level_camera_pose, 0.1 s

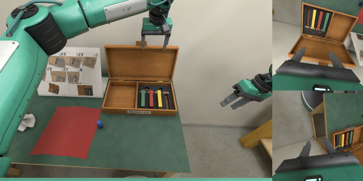R 389 444 310, -35 94 0, -94 -35 1, 50. L 79 302 536, 0 99 17, -100 0 2, 87. Base. Head 0 48. Camera 1436, -1 75 66, 100 1 0
R597611327465594500406465501050 L520576384500599517400500502087 B500500500 E500500

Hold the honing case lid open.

R596611328466594500406466501050 L518576385501599517400500502087 B525534491
